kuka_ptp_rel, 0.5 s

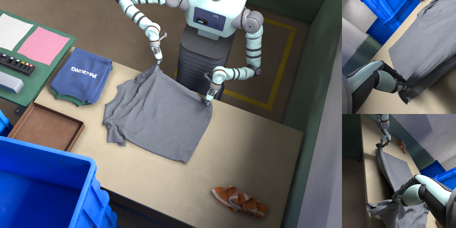R joints 39 83 -47 142 70 -62 57, 351 -202 975, 0 1 -100, 80 60 0, 0, tips 11 39 103, 17 36 103, 3 44 108. L joints 19 24 -26 119 42 -109 74, 442 154 883, 0 0 -100, -100 0 0, 0, tips 13 -32 105, 18 -44 106, 5 -43 103. Torso joints 294. Base. Camera 1520 261 2671, -45 -14 -88, -37 93 5

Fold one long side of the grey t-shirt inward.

R: PTP_REL {A1 0.83, A2 0.26, A3 0.51, A4 0.91, A5 0.38, A6 -1.92, A7 3.40}
L: PTP_REL {A1 -0.21, A2 0.02, A3 -0.04, A4 0.25, A5 -0.06, A6 -0.08, A7 0.06}
